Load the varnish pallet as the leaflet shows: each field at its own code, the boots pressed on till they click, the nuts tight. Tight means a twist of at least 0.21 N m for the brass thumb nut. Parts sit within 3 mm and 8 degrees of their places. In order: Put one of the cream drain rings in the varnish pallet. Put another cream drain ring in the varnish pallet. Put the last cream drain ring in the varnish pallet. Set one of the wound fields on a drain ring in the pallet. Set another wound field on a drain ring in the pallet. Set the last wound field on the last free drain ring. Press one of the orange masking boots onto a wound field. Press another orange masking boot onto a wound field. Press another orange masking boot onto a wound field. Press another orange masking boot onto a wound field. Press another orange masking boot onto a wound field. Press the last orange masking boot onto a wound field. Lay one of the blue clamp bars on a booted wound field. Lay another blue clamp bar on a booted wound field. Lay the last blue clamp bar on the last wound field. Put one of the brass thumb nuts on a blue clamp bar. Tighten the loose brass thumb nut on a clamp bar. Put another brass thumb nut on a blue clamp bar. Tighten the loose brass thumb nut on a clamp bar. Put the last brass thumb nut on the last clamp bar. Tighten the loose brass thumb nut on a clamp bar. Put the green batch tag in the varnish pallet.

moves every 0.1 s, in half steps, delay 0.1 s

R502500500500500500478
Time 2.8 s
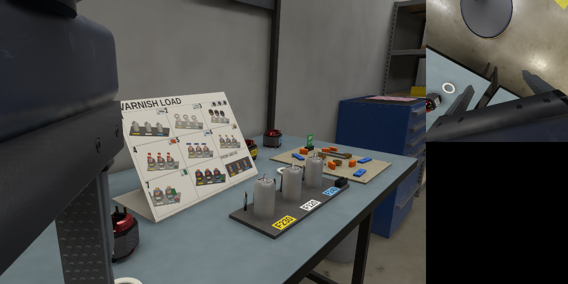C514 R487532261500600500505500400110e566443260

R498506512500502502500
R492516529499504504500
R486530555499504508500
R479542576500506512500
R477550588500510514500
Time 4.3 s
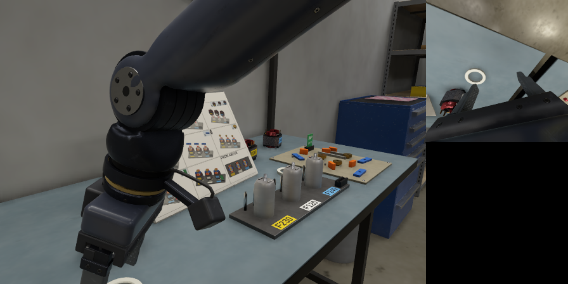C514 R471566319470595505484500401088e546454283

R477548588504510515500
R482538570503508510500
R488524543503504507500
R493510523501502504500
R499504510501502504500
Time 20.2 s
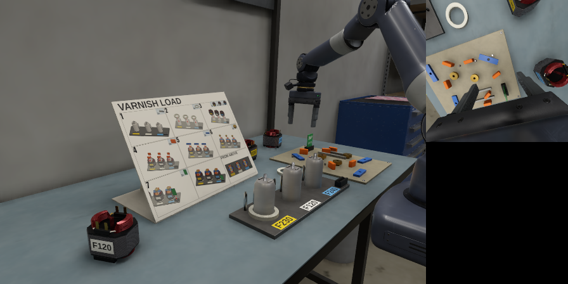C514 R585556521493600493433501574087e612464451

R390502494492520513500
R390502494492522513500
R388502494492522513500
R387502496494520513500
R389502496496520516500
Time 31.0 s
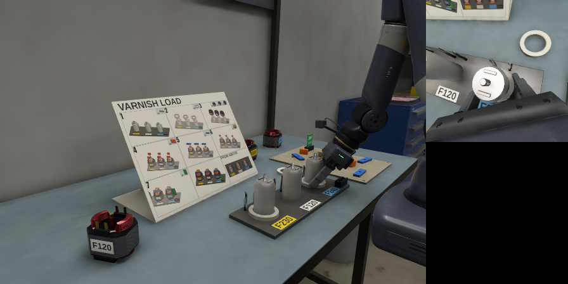C514 R573582441447584515528501596068e609449425

hold
hold
R499500504502502500514
hold
R500500502500500500500
hold
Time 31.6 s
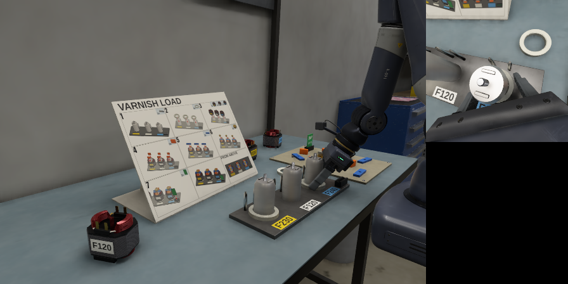C514 R573583441447584516529500596077e607450427

R500492500
R500480500
R500468498
R500460498
R502458500
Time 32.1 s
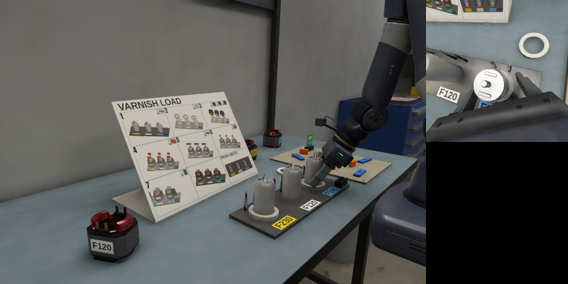C514 R572579441447584515528500596082e611447421

R502458500
R500452500
R500444498498498500500
R500442498498494498506
R502452500497484492500
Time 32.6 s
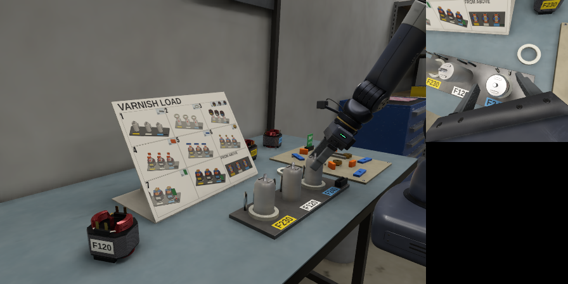C514 R572566441447584515528500596082e624441403

R504462503496474485500
R505470507497468479500
R503476510499468480500
R502484516499468480500
R499490520501466480500
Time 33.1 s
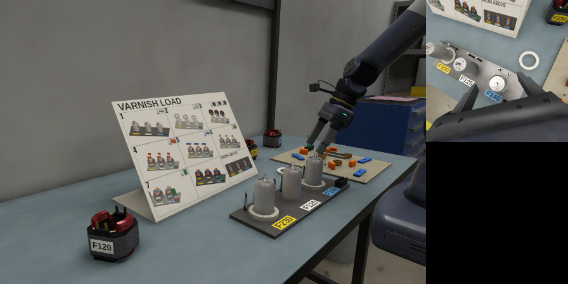C514 R573556442457590502505500600088e630440395

R497496524501466480500
R496500526503466480500
R498504528505468482500
R498504528505468482500
R496504530507466483500
